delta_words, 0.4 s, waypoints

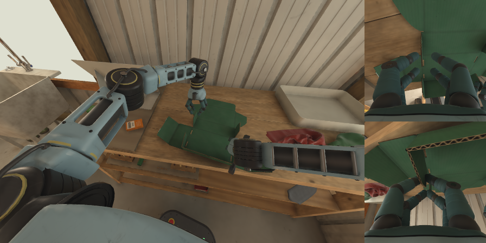R 239 466 268, 31 79 52, -86 0 52, 0, tips 18 -7 130, 19 5 130, -19 8 129, -19 -2 129. L 75 444 477, 5 99 -13, 92 -9 -37, 22, tips 19 19 131, 19 -19 131, -19 -20 131, -19 19 131. Base. Head 22 48. Camera 1397, 0 74 67, 100 0 0

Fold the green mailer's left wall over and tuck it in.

R down 4 tipaway 0 open 1t501525485i499468475m500467476r500529477 L left 6 down 4 away 15 tipaway 0 close 1t500500500i500500500m500500500r500500500 B500500500 E499500
